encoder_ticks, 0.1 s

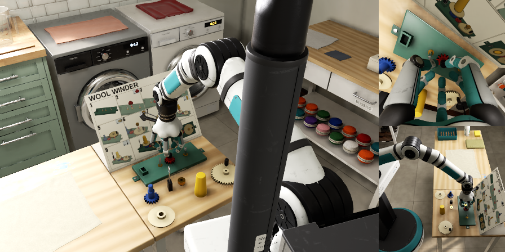R joints -11 60 74 -2 43 107, 713 123 88, 7 -1 -100, -7 -100 0, 33, tips 0 -25 146, 24 -8 146, 14 20 146, -14 20 146, -23 -7 146. Torso joints 759. Base. Camera -314 341 960, 77 -23 -59, -28 -96 0
1922,2729,2885,2027,2533,3261,33,0,-25,146,24,-8,146,14,20,146,-14,20,146,-23,-7,146,759,0,0,2048

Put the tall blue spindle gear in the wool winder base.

1893,2662,2971,2033,2525,3112,34,0,-25,146,23,-8,147,15,20,147,-15,21,146,-24,-7,147,759,0,0,2048
